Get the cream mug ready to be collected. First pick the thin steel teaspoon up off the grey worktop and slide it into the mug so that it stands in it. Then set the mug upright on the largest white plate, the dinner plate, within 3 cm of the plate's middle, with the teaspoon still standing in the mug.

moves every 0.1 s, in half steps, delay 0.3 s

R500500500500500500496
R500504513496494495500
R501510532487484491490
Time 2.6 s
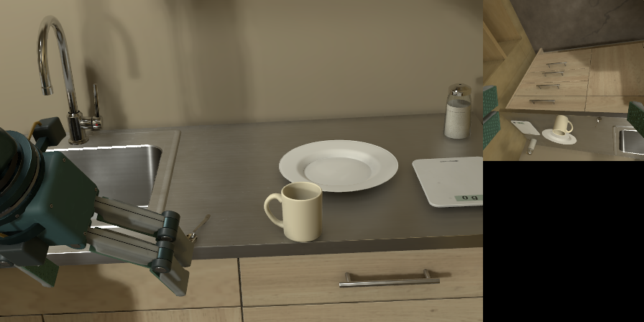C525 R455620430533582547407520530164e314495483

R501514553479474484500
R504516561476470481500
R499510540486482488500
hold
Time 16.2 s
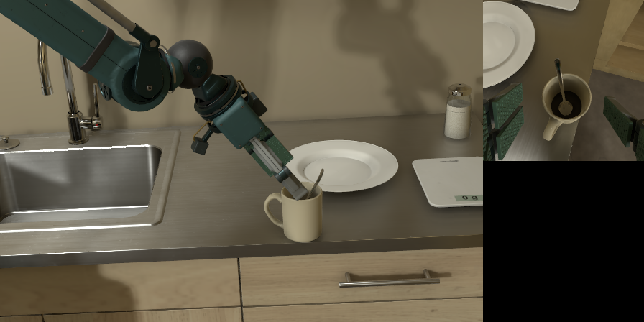C525 R509664573552584515524502403118e363504504

hold
hold
R508518502499500502497
R516536504499500506493
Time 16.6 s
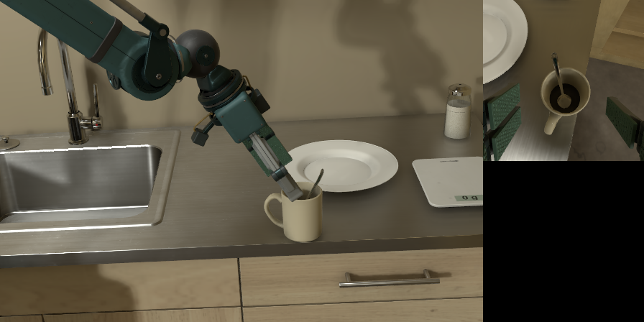C525 R509664573548587511520501402118e364504505

R524550506498500508500
R523554503498500508494
R525554504499500506500
R521548502499500506500
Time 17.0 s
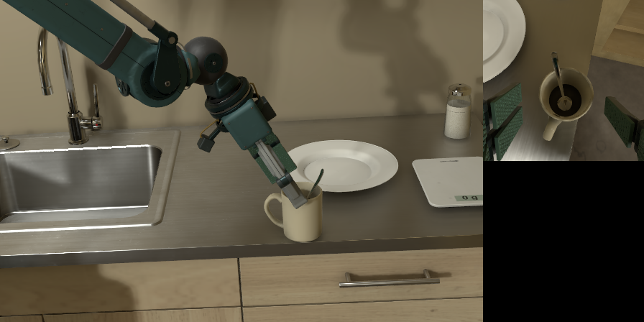C525 R513673574545589510520501402108e371508508

R517538502499500506500
R512528502500500504500
R505512503
R502502501499500502497
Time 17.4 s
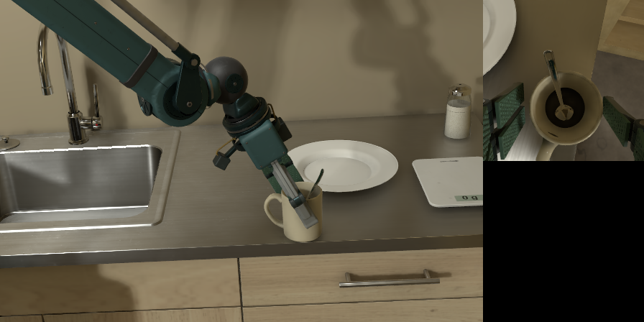C525 R517682574542591509520501402108e381513513

R500500500499500502460
R500500500500500500460
R500500500500500500460
hold
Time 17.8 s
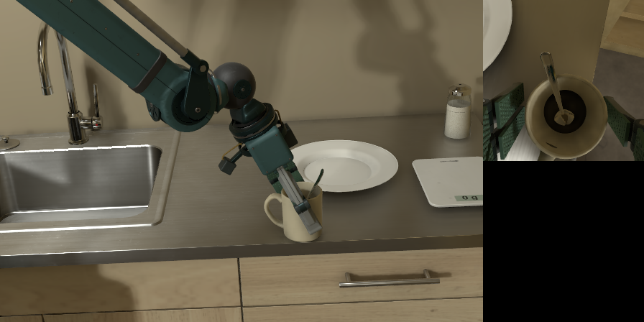C525 R518684575540591509520501402108e383514513

R500500500500500500471
hold
hold
hold
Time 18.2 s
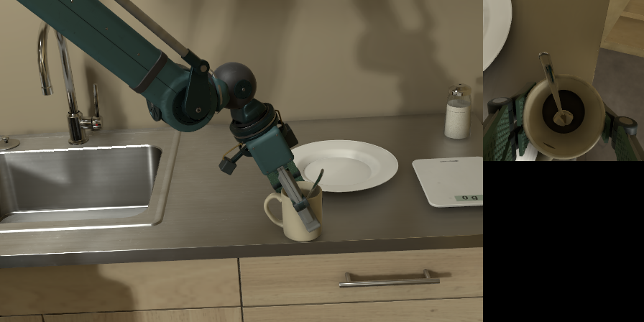C525 R518684575540591509520501402075e383514513

hold
hold
R500482504
R503464511
R508450520500498500500
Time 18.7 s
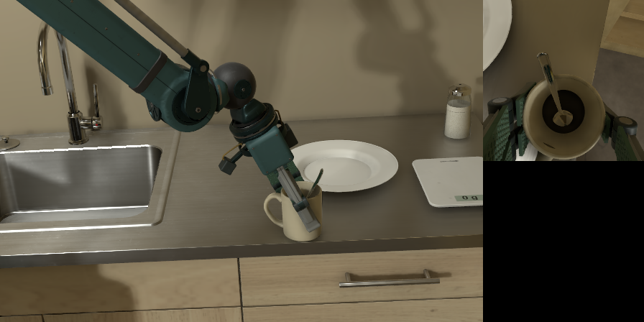C525 R518684575540591509520501402075e383514513

R514448533501496498500
R520460552501496498500
R527478564501494498500
R525492563
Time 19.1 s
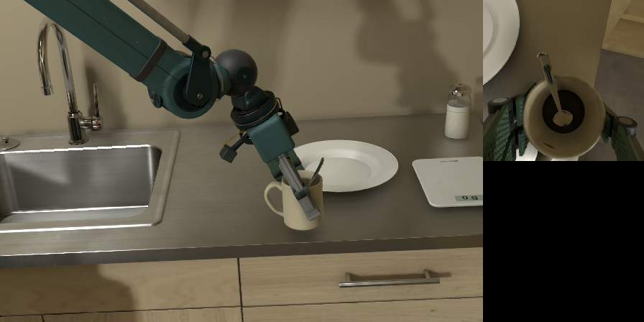C525 R519676578539591509521501402075e379512512

R518496551502496496500
R512500529
R503498506503498499500
hold
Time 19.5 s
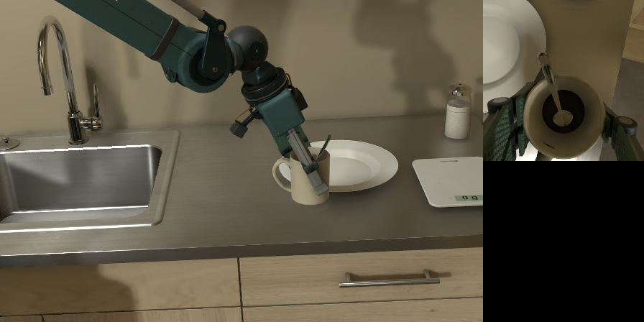C525 R524671591539591510524500403075e383515518

R498498499
R501500503
R508500520500498500500
R515500540
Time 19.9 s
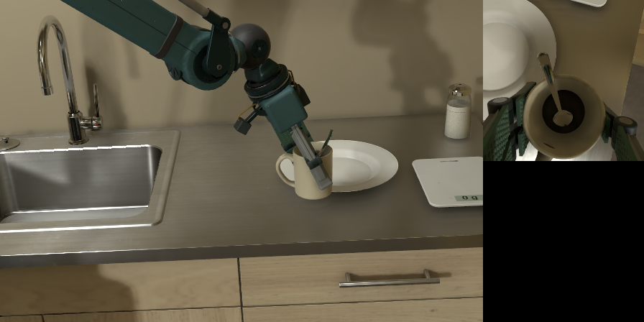C525 R525671594540591512526501403075e383516518

R523500558500496500500
R529498570500494500500
R531500578500494500500
R532500585501492498500
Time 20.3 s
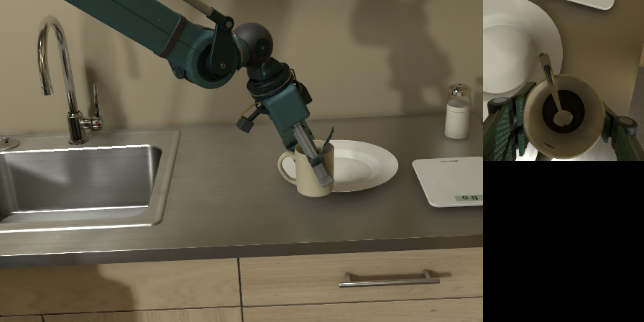C525 R528672600539591512527501404075e386519522

R533504586502492496500
R533506583504494497500
R528514574504494497500
R525522563504494497500
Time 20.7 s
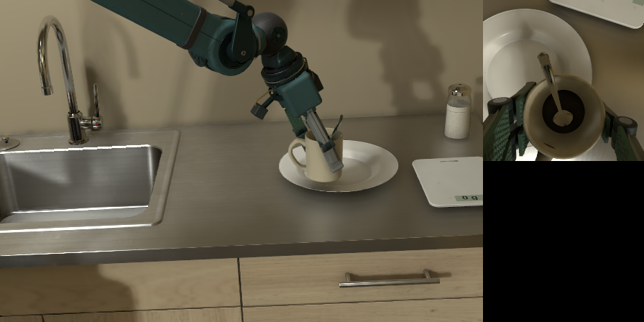C525 R535672618538592512532500405075e393526532

R520528552504494497500
R515530540
R508526523
R502524508501498498533
